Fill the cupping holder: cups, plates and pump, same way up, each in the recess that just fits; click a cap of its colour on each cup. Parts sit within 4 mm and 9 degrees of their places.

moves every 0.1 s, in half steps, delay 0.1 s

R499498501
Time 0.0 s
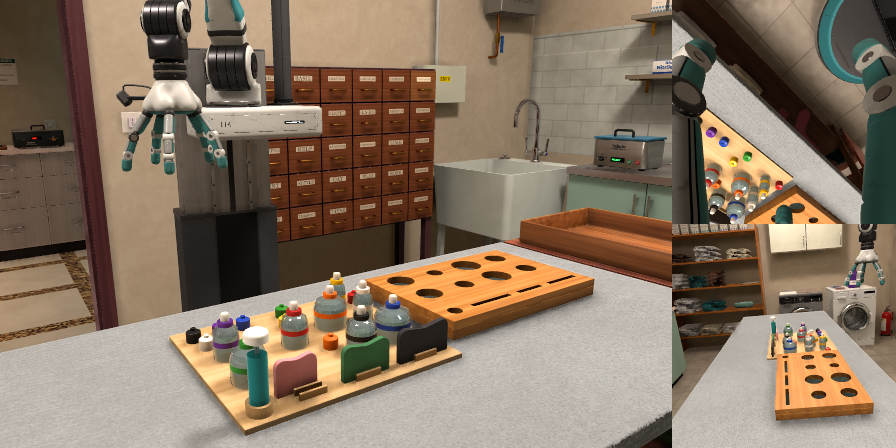C513 R424529508500600500590500544158t500410647i585472647m553573647r447573647l415472647e428400585

B503500500
B511499500
B521497500
B531496500
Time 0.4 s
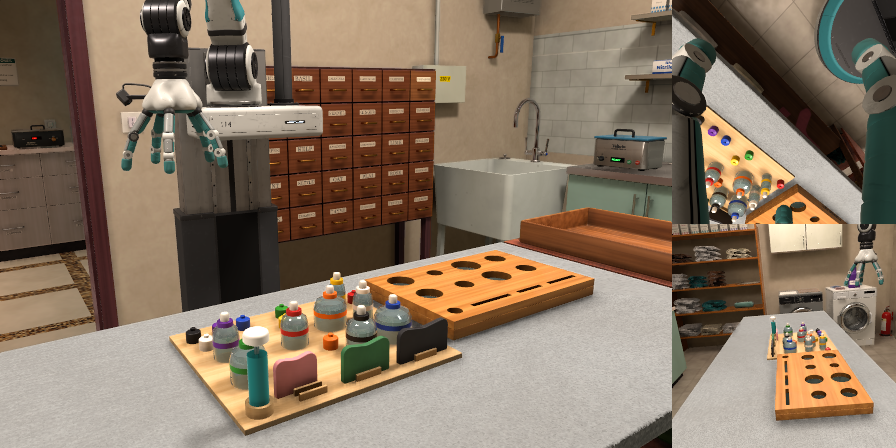C513 R425529506500600500590500544158t500410647i585472647m553573647r447573647l415472647e429400583

B539495500
B544495500
B545494500
B544494500
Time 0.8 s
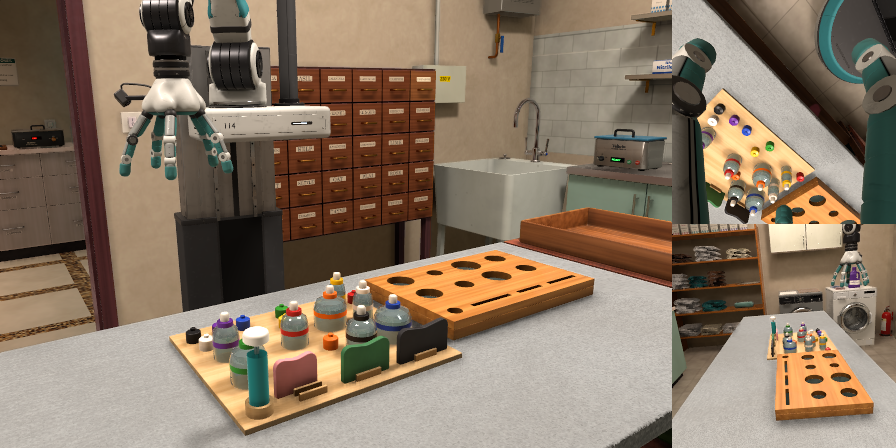C513 R431529488500600500590500544158t500410647i585472647m553573647r447573647l415472647e434400568

B541495500
B536496500
B529497500
B519498500
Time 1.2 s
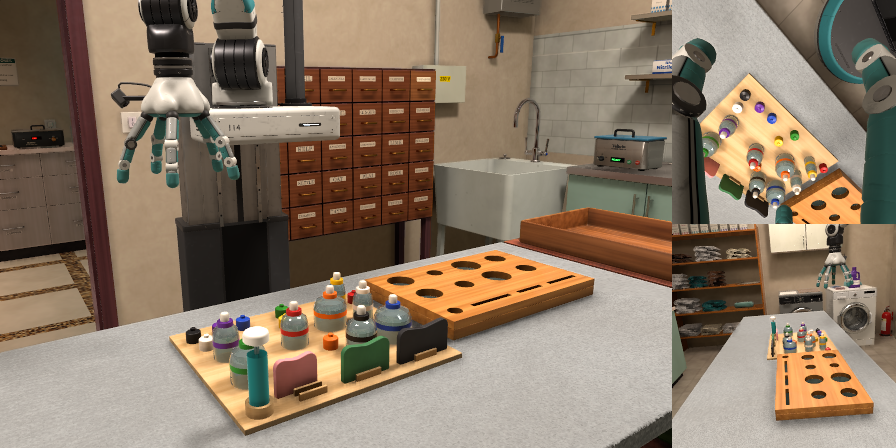C513 R436529473500600500590500544158t500410647i585472647m553573647r447573647l415472647e440400550

B508499500
hold
hold
hold
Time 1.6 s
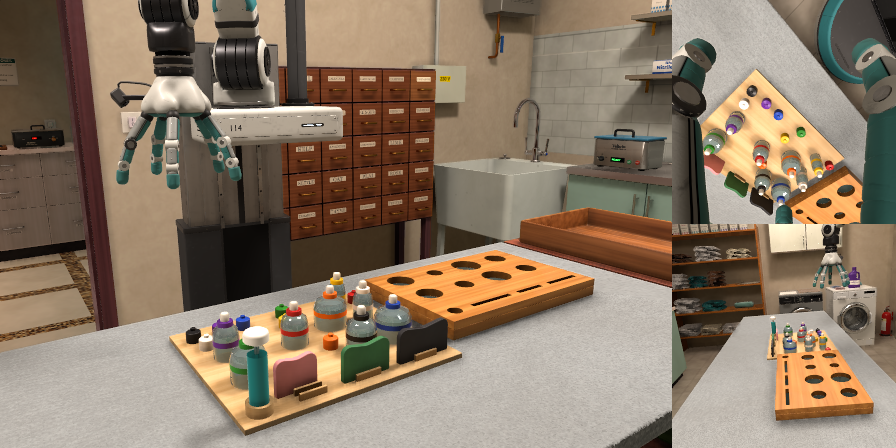C513 R438529469500600500590500544158t500410647i585472647m553573647r447573647l415472647e442399546

hold
hold
hold
hold
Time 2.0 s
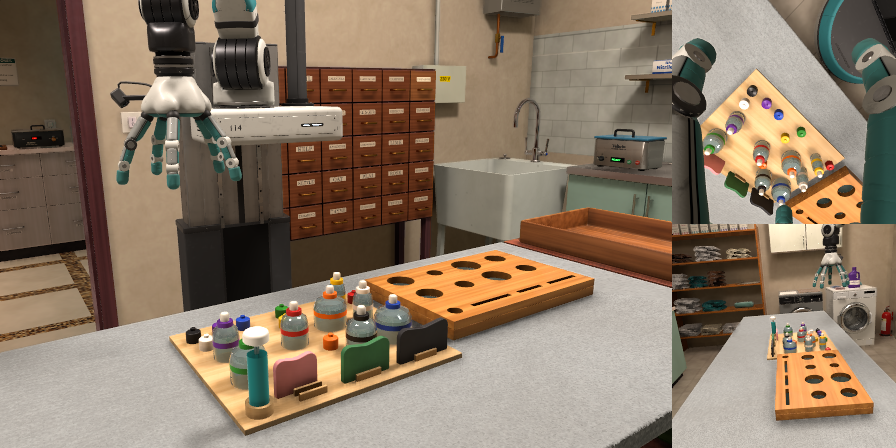C513 R438529469500600500590500544158t500410647i585472647m553573647r447573647l415472647e442400545

R506498492t500501500i499500500m499499500r501499500l501500500
R513500479t500504500i496501500m497496500r503496500l504501500
R519502470t500508500i493503500m496494500r504494500l507503500
R523502463500502500500t500510500i491503500m495492500r505492500l509503500
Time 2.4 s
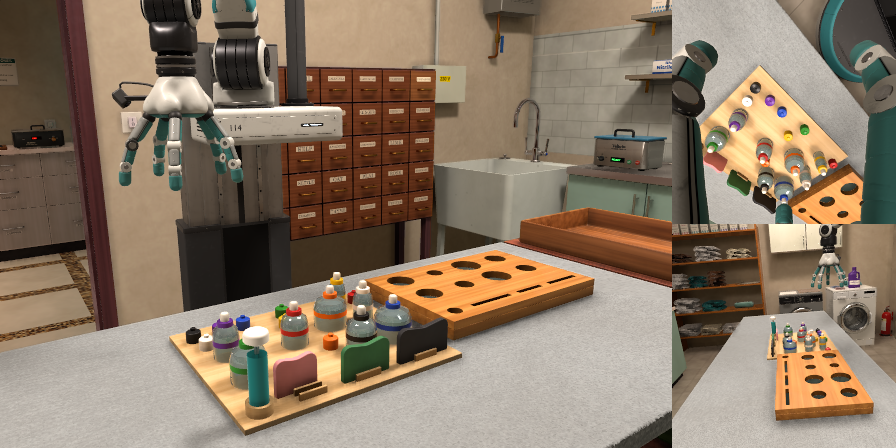C513 R440529465500600500590500544157t500413647i583473647m551570647r449570647l417473647e442401543

R524504462t500510500i490503500m494492500r506492500l510503500
R524504462t500508500i490503500m494491500r506491500l510503500
R522506462t500506500i490503500m494492500r506492500l510503500
R522510465t500505500i490503500m494491500r506491500l510503500
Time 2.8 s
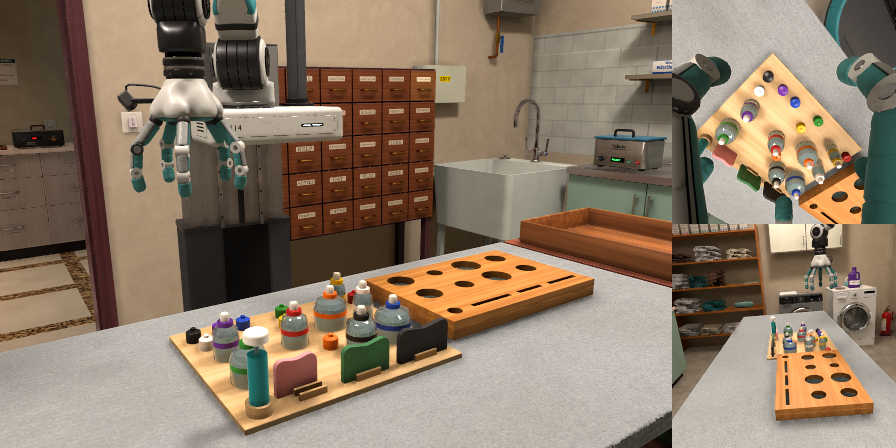C513 R446531456500600501590500543133t500425647i571477647m544560647r456560647l429477647e444404537

R522514465499502499500t500506500i490503500m493491500r507491500l510503500
R522518465t500507500i490504500m493491500r507491500l510504500
R520520466t500508500i490504500m493491500r507491500l510504500
R522524468t500508500i489504500m494491500r506491500l511504500
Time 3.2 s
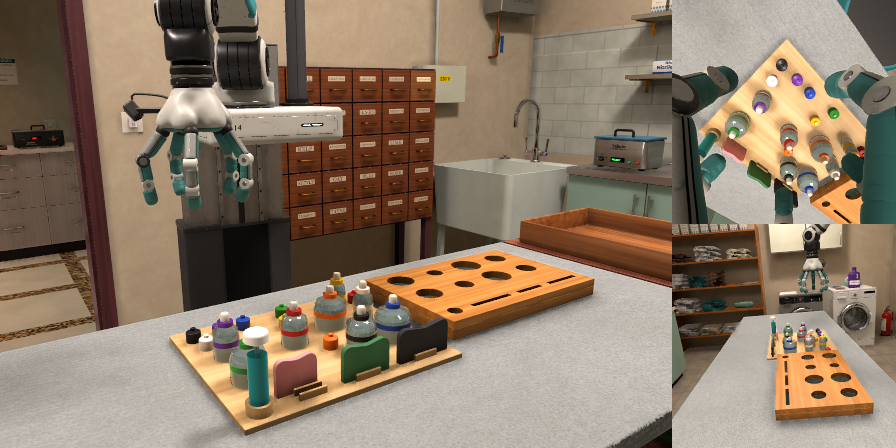C513 R451535448500600500590500543110t500433647i559481647m536549647r464549647l441481647e446409530

R519528470t500508500i489503500m493491500r507491500l511503500
R516530473t500508500i489503500m493491500r507491500l511503500
R514532478499502501500t500508500i489503500m493490500r507490500l511503500
R513536479t500509500i489504500m493490500r507490500l511504500
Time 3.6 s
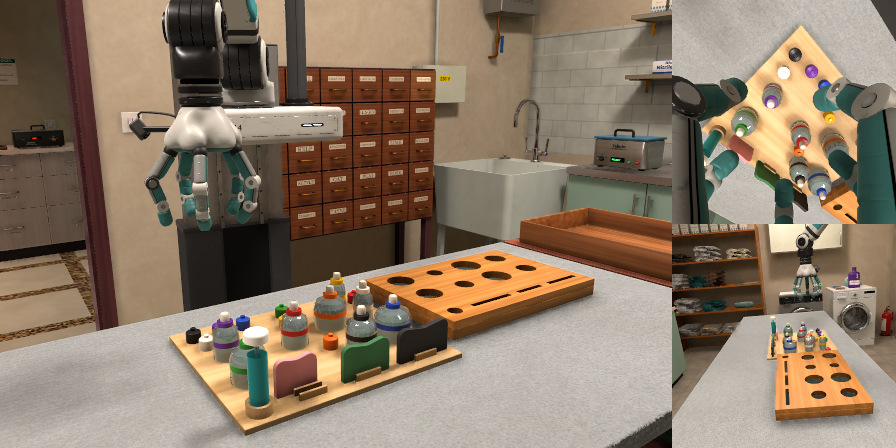C513 R454540442500600500590500543090t500441647i548484647m529540647r471540647l452484647e448415522

R511540483t500510500i488504500m493490500r507490500l512504500
R509542486499500499500t500511500i489504500m496494500r504494500l511504500
R507542487t500511499i494502499m496495499r504495499l506502499
R506544492t500511499i496501499m497496499r503496499l504501499
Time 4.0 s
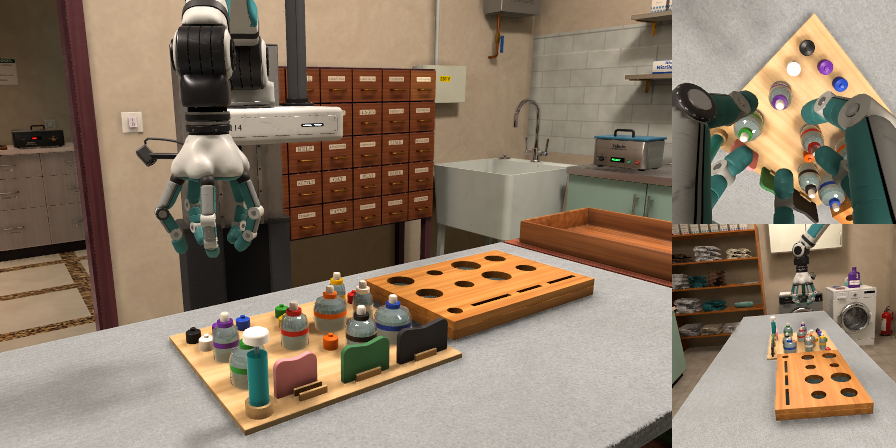C513 R457551437500600500591500542062t500455647i534489647m521529647r479529647l466489647e450422516

R504544496t500511500
R501542499t500505498i491503497m495493497r505493497l509503497
R500536500500502500500t500499500i499500500m500499500r500499500l501500500
R500528500t500501501
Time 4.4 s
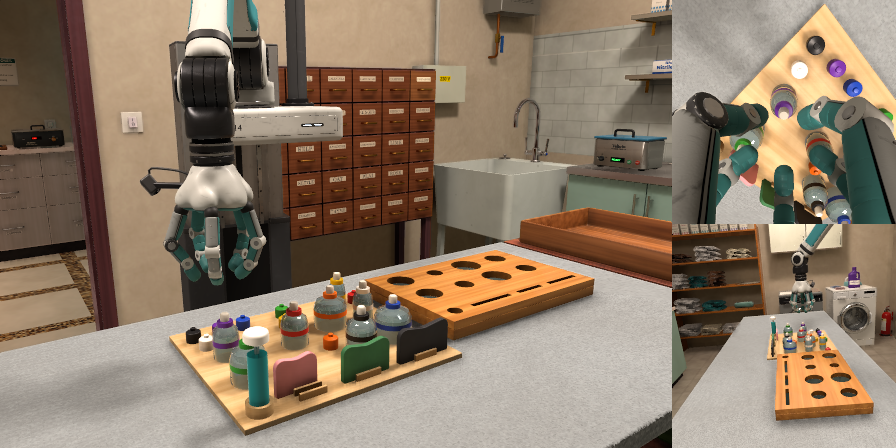C513 R458559436500600500591500542049t500466646i530490646m518525646r482525646l470490646e451428511

R500514500t500503500i498501500m498498500r502498500l502501500
Rt500513495i484506493m490486493r510486493l516506493
Rt500501500i501500501m501501501r499501501l499500501
Rt500499501
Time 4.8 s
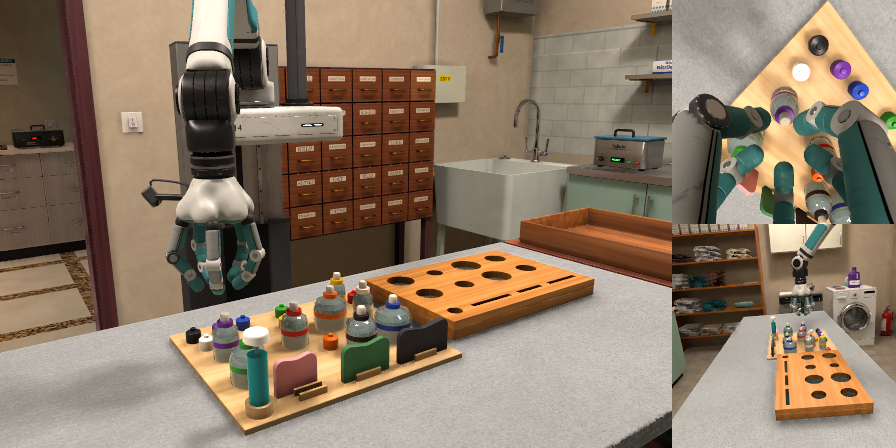C513 R459564435500600500591500541032t500472644i521493643m513518643r487518643l479493643e451431510

Rm506509504r494509504
Rt500499501
hold
R499496504
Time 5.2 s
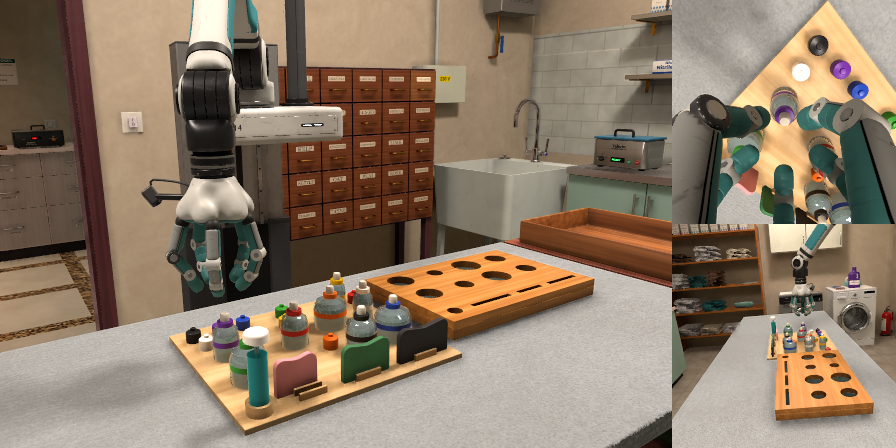C513 R458564435500600500591500541047t500468646i529491647m518525647r482525647l471491647e451431510

hold
hold
hold
R500532500
R501564501
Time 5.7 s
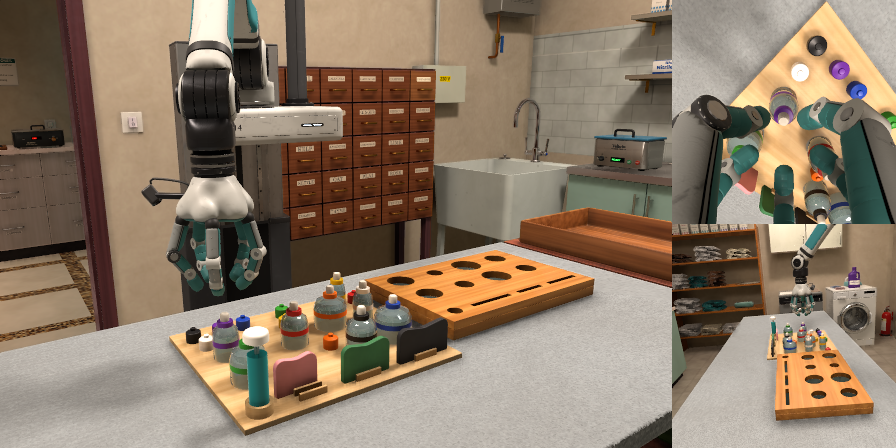C513 R458563436500600500591500541048t500468646i530491647m519526647r481526647l470491647e451431510

R504576501499500499500
R503570500
R500558503
R500544503
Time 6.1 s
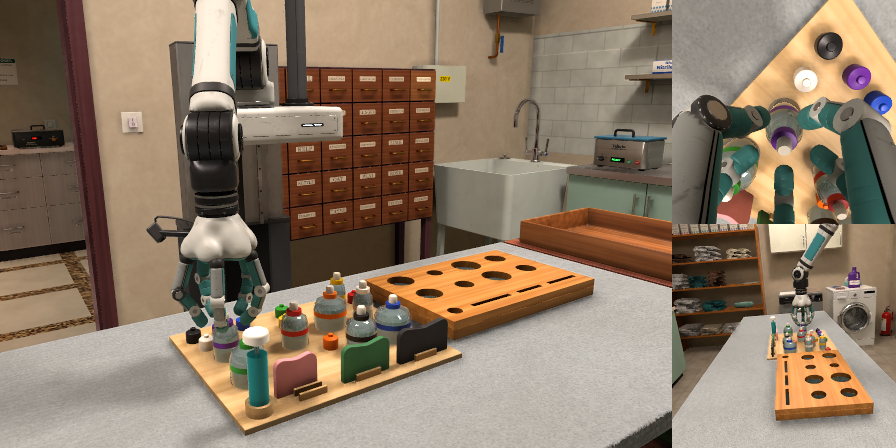C513 R459579436500600500591500541048t500468647i530491647m519526647r481526647l470491647e452440504

R500524503
hold
hold
hold
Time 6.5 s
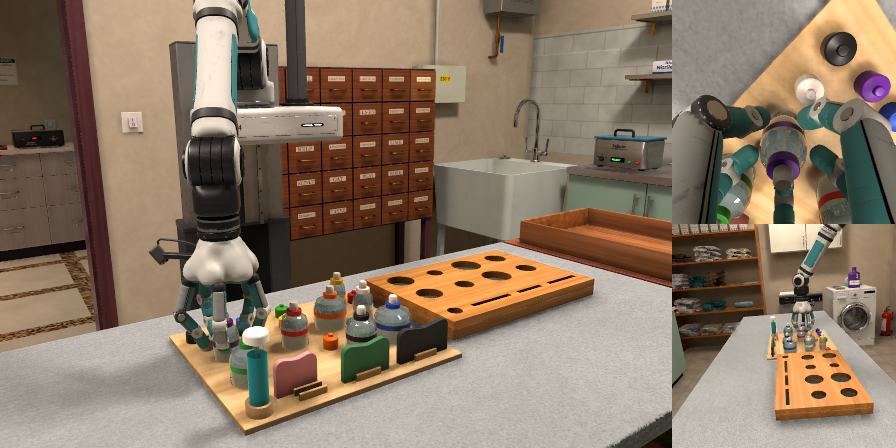C513 R459585436500600500591500541048t500468647i530491647m519526647r481526647l470491647e452445502

Rt500502500i498500500m499498500r501498500l502500500
Rt500505500i495501500m497496500r503496500l505501500
Rt500508500i495502500m497495500r503495500
Rt500505500i495502500m497496500r503496500l505502500
Rt500505500i495502500m497496500r503496500l505502500
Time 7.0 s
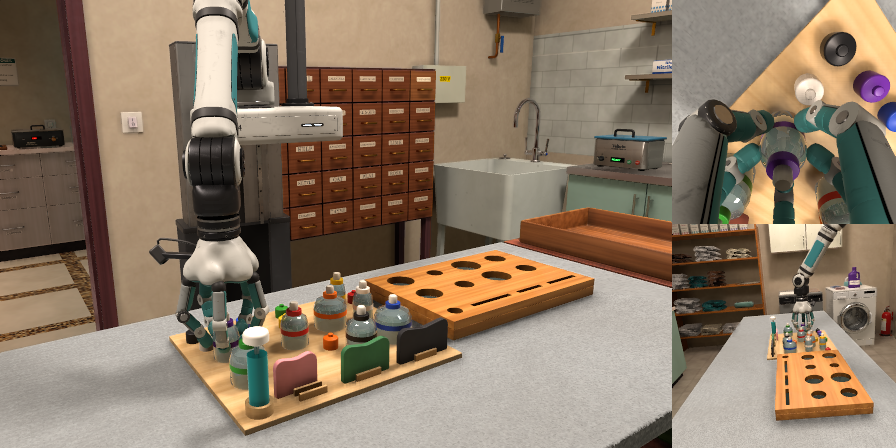C513 R459585436500600500591500541038t500474647i526492647m516522647r484522647l474491647e452445502

Rt500501500i497501500m499499500r501499500l503501500
Rt500506497i492503496m495493496r505492496l508503496
Rt500512494i484505491m490486491r510486491l516505491
R499496501t500516492i479507488m487482488r513481488l521507488
R499476501
R500454503t500514493r512483489l520506489
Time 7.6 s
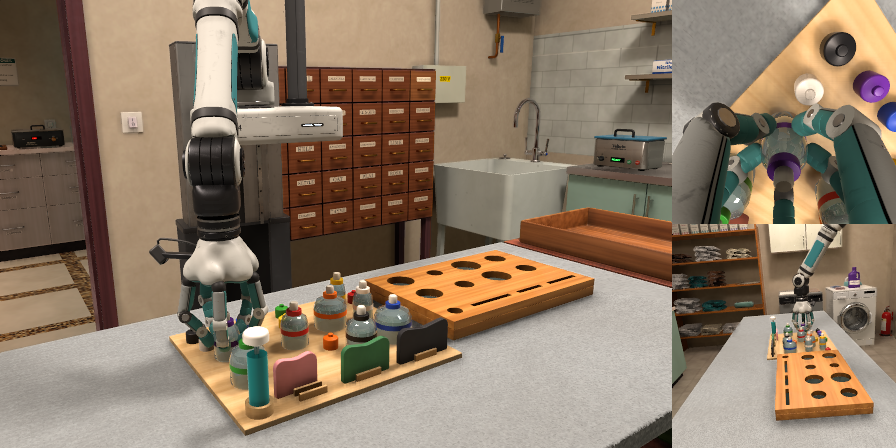C513 R459585436500600500591500541034t500476646i523493646m515520646r485520646l476492646e452445502

R508426506
R522410514
R549424530
R573452546
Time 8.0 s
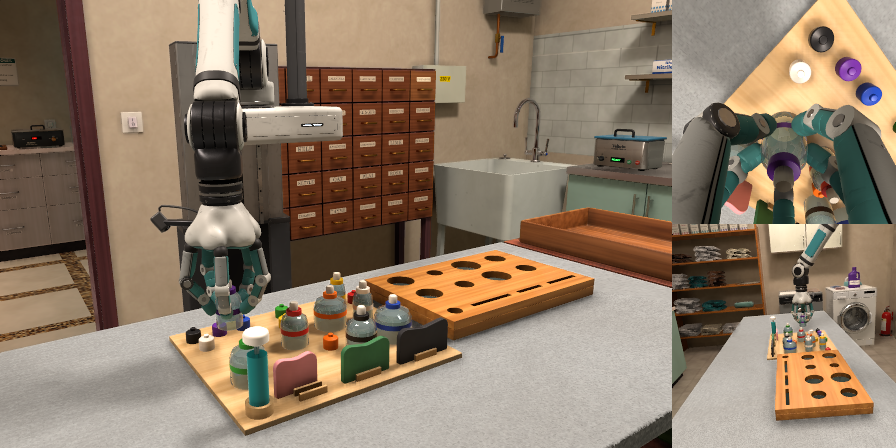C513 R462570437501600499591500541033t500476646i523493646m515520646r485520646l477492646e453434508

R587478555
R590492557
R590498557
R591498556
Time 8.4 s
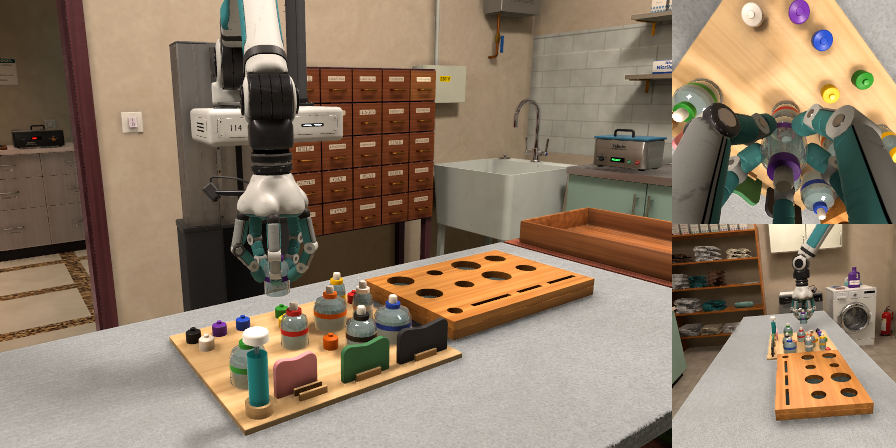C513 R480564448500600499591500541033t500476646i523493646m515520646r485520646l477492646e462426515

R590498557
R590498557
R590498555
R590498557
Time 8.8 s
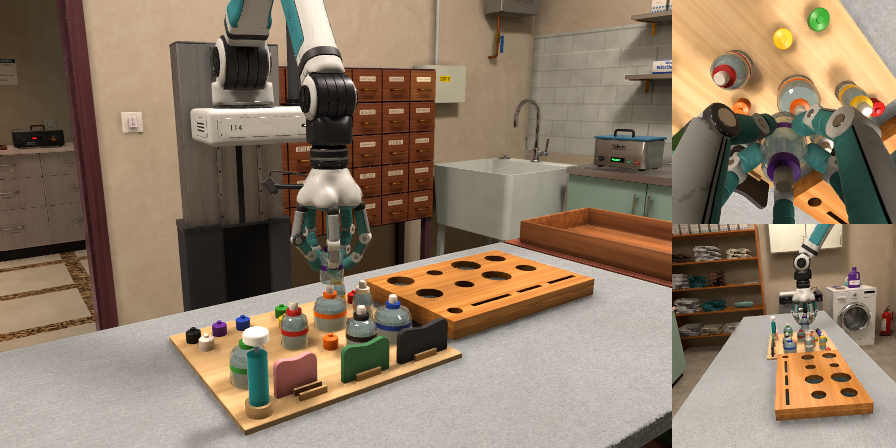C513 R500564460500600499591500541033t500476646i523493646m515520646r485520646l477492646e472423521

R590498557
R589498556
R589498556
R589498556
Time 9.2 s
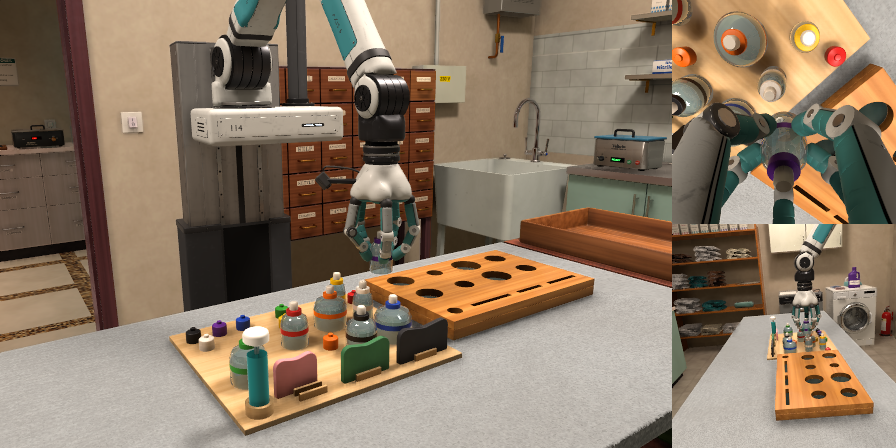C513 R521564473500600499591500541033t500476646i523493646m515520646r485520646l477492646e483423527

R589498556
R589498556
R589498556
R589498556
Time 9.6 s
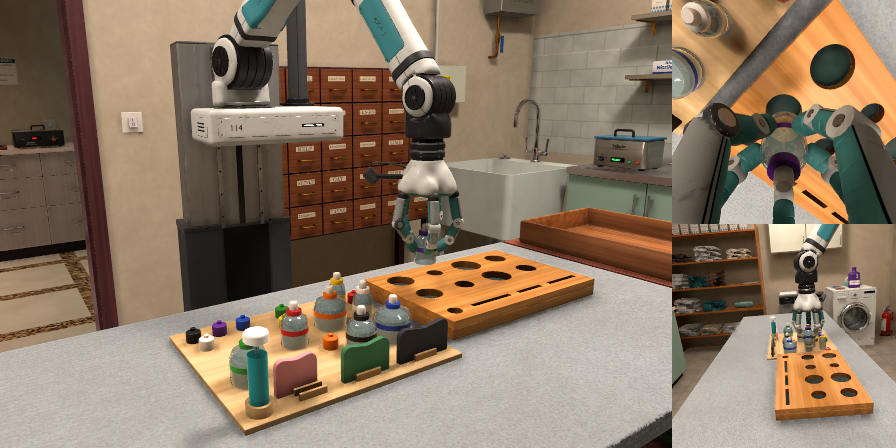C513 R541564485500600499591500541033t500476646i523493646m515520646r485520646l477492646e493425534

R589498556
R589496556
R589498556
R589498556
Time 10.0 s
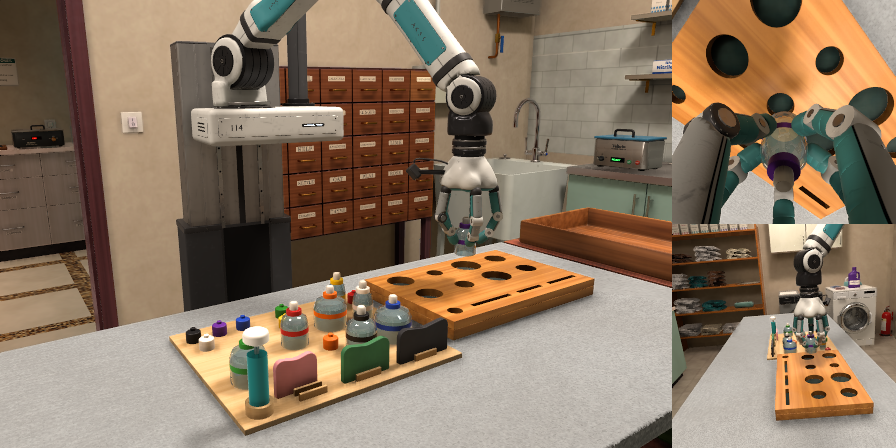C513 R562564498500600499591500541033t500476646i523493646m515520646r485520646l477492646e503429541

R589498556t500515492i480506489m488484490r513484490l520505489
R589500556
R587512555
R580526550
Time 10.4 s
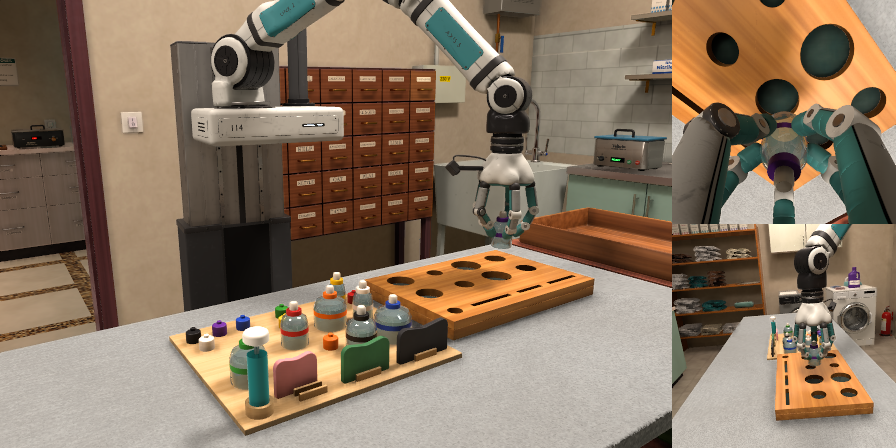C513 R582564510500600499591500541033t500476646i523493646m515520646r485520646l477492646e512437547

R555540536
R528546520
R510528507
hold
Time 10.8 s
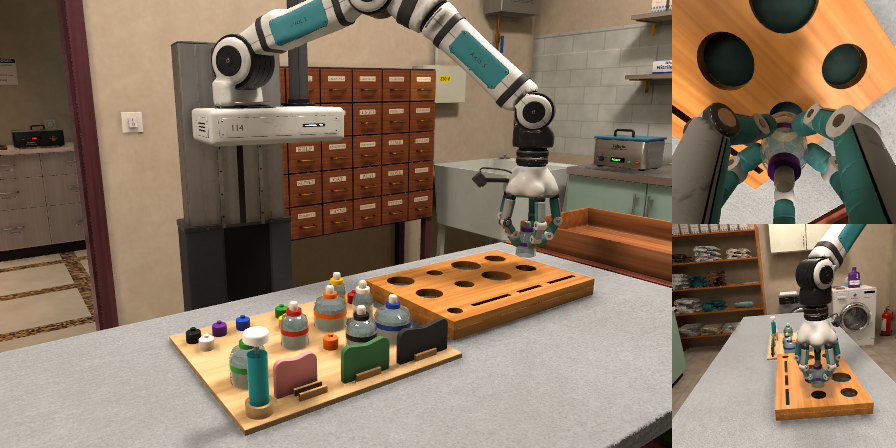C513 R595572518500600499591501541033t500476646i523493646m515520646r485520646l477492646e520449551

hold
R496498501
hold
hold
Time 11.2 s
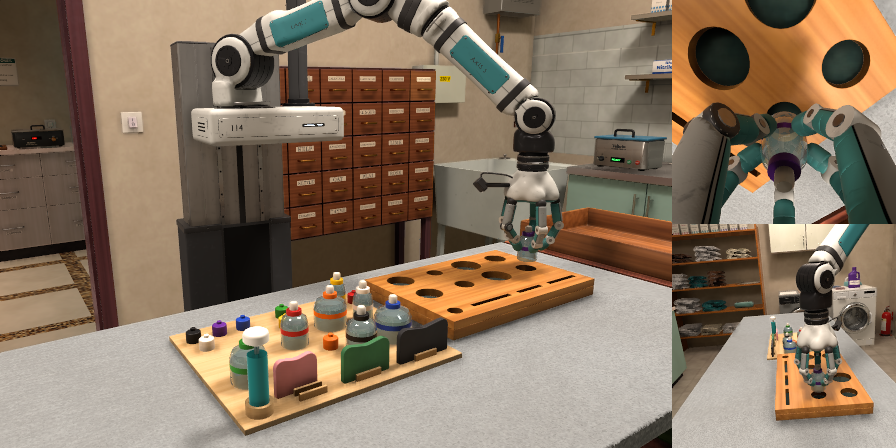C513 R596574519500600499591500541033t500476646i523493646m515520646r485520646l477492646e520449551

hold
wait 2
R496512501501500501500
R494526500
R496528501
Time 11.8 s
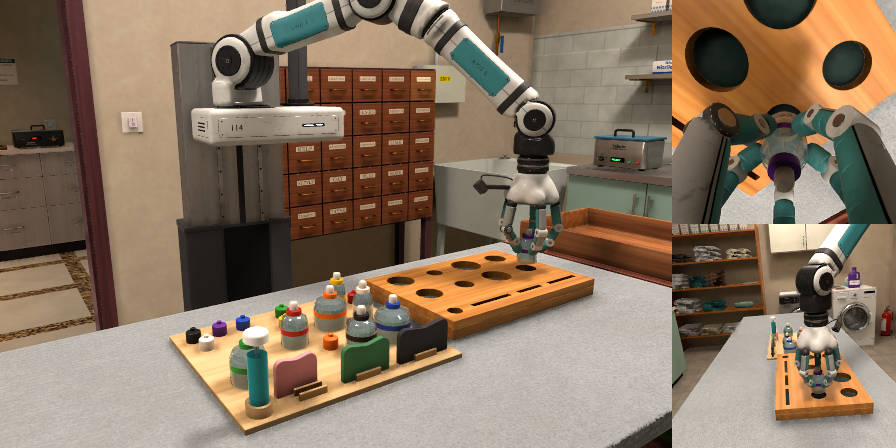C513 R596576519499600500591500541033t500476646i523493646m515520646r485520646l477492646e521451550

R499518501
R497516500
R497516500
R496510501
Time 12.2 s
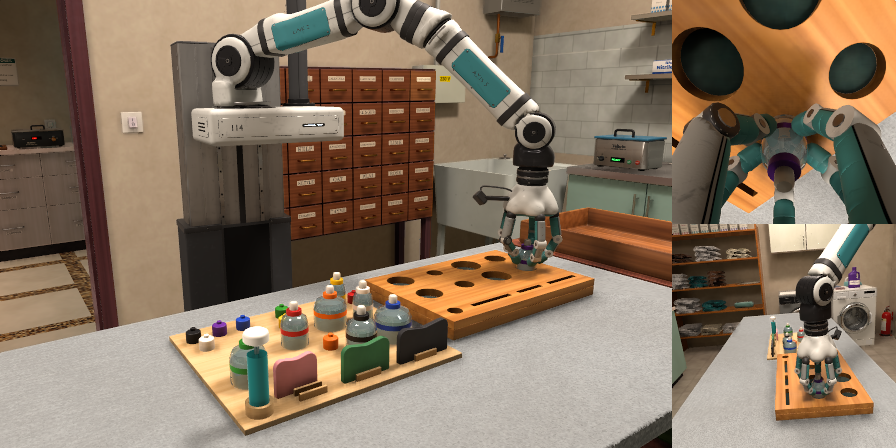C513 R596581518500600500591500541033t500476646i523493646m515520646r485520646l477492646e522455550

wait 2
Rt500511495i485505492m491487493r509487493l515503493
Rt500504499i495502498m497495498r503495498l505501498
Rt500499500i501500500m500501500r500501500l499500500
hold
Rm500501500r500501500
Rt500499500i501500500l500500499
Rt500497500i503499500m502502500r498502500l498499500
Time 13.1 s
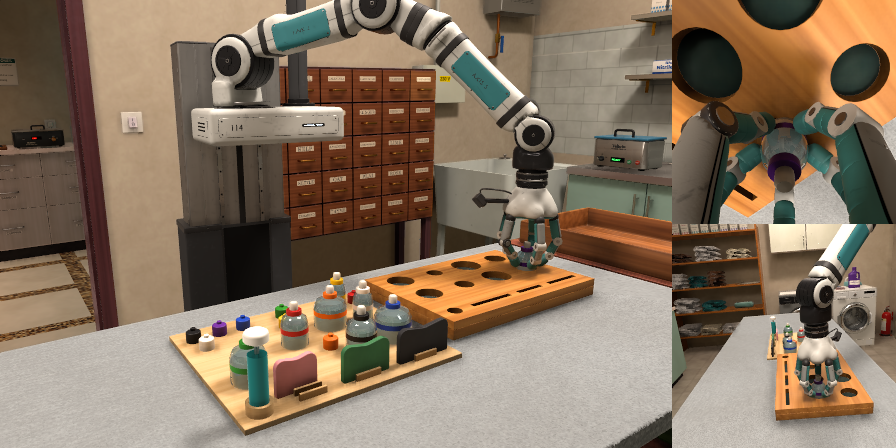C513 R596582519500600500591500541037t500474646i525492647m516522647r484522647l475492646e522455550

Rt500494500i506498500m503504500r497504500l495498500
Rm503504500r497504500l494498501
Ri503499500r498502500l496499500
Rm501501500
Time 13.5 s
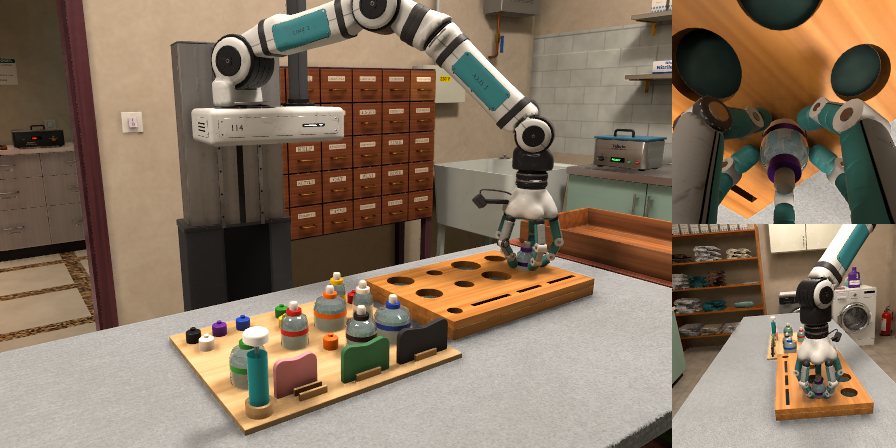C513 R596583519500600500591500541047t500469646i530491647m518525647r482526647l470490647e522456550

hold
hold
R499478501t500496500i503499500m502503500r498503500l497499500
R496456499t500493500i507498500m504506500r496506500l493498500
R483434489501502499500t500490500i509497500m506508500r494508500l491497500
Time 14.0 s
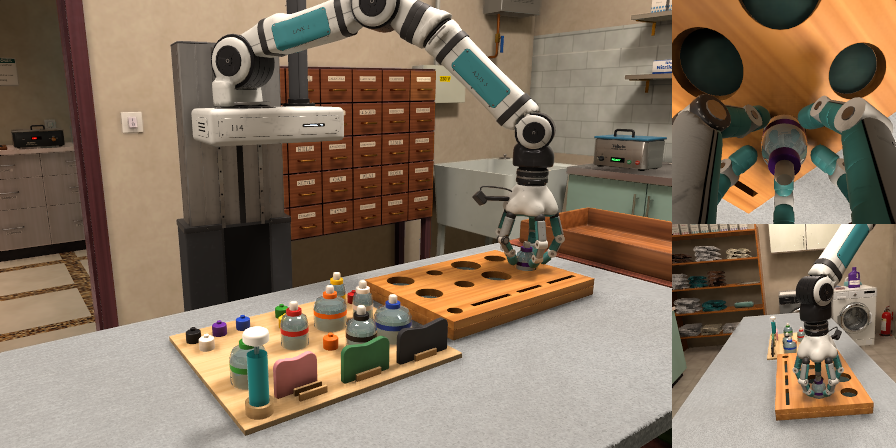C513 R596580519500600500591500541051t500466646i531490647m520527647r480527647l468490646e522454550

R468422476500506500500
R448438456500510500500
R431464441500510500500i502499500
R424484434500510500500
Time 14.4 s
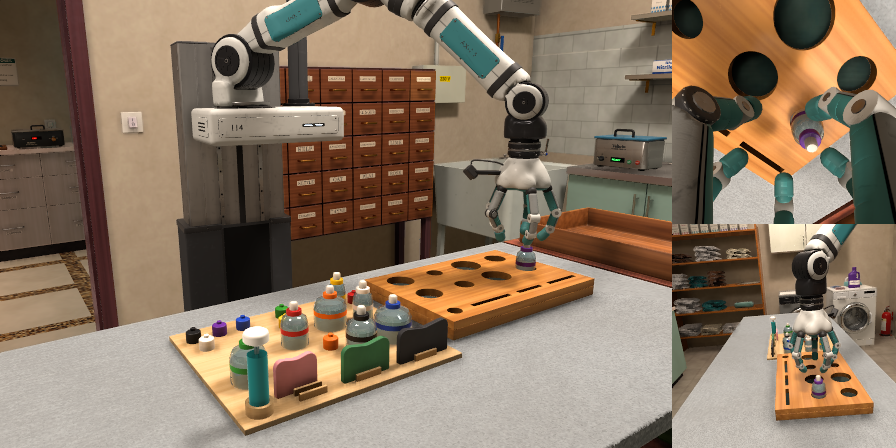C513 R589567513500600500593500537067t500458646i539488647m525534647r476533647l461487646e516442548

R423494433500510500500
R423498433500512500500
R421498434499512501500
R421496434499510501500
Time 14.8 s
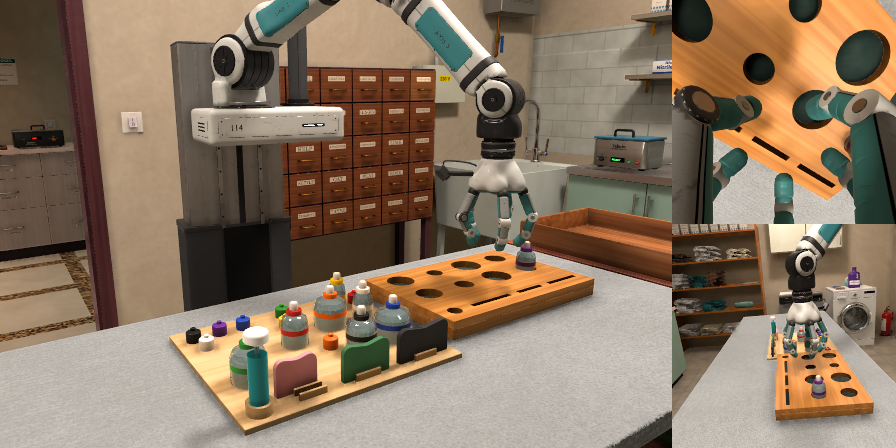C513 R571565496501600500596499528069t500458646i540487647m525534647r475534647l460487646e508436540

R421498434500510500500
R423498433500510500500
R423498433499510501500
R421498434499512501500
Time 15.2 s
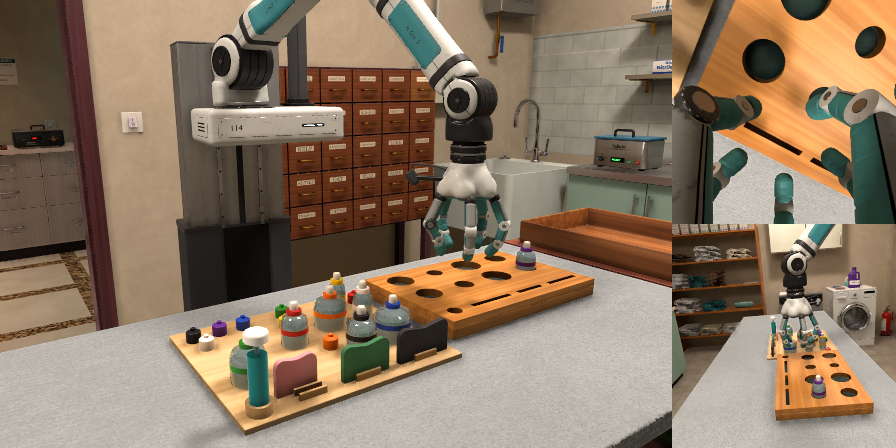C513 R554565481500600500598499520069t500458646i540487647m525534647r475534647l460487646e500433533

R421498434499512501500
R421498434500510500500
R421498434500510500500
R423502433499512501500
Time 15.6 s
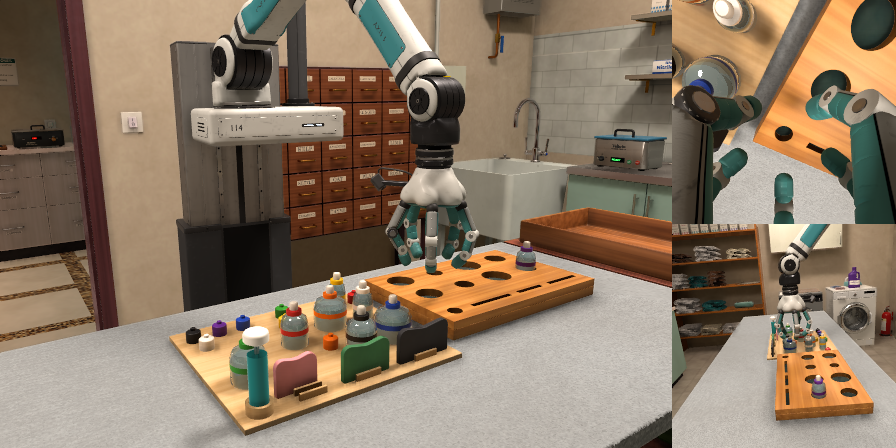C513 R537565466500600500599500512069t500458646i540487647m525534647r475534647l460487646e491433525

R427510437499510501500
R442522453500508500500
R461528469499506499500
R479518484
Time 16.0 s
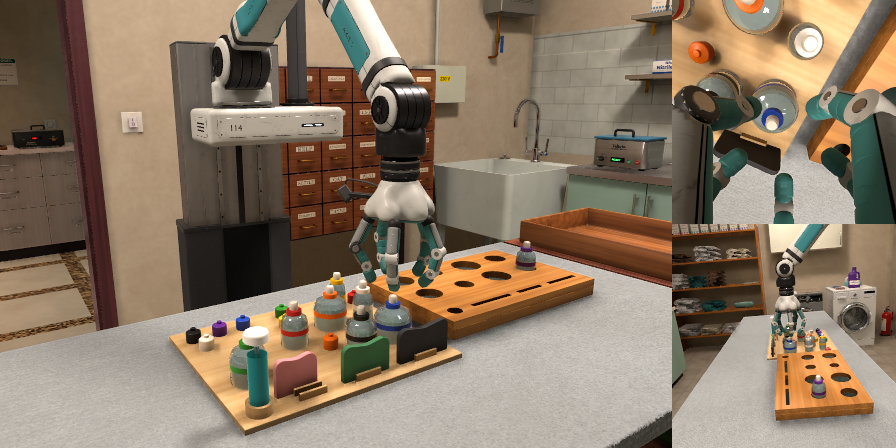C513 R524568454500600500600500506069t500458646i540487647m525534647r475534647l460487646e484436518

R493504496499502501500
hold
hold
R497534503
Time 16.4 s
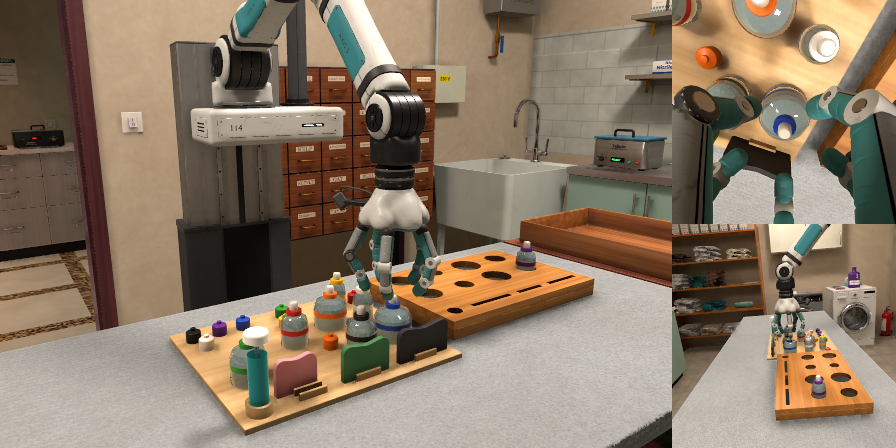C513 R522571452500600500600500504069t500458646i540487647m525534647r475534647l460487646e484438516

R497566503
R499566501
R500546500
R497524503
